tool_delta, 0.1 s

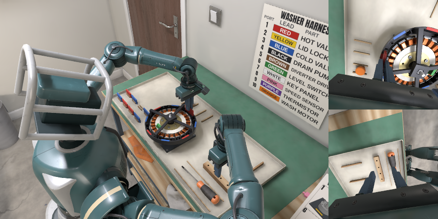R 146 721 487, -1 100 1, -83 0 -56, 46. L 57 762 848, 0 100 -1, -84 -1 -55, 5. Base. Camera 878, -5 67 74, 100 7 0

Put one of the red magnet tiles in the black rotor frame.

R500500500 L500500506500500500495 B500500500
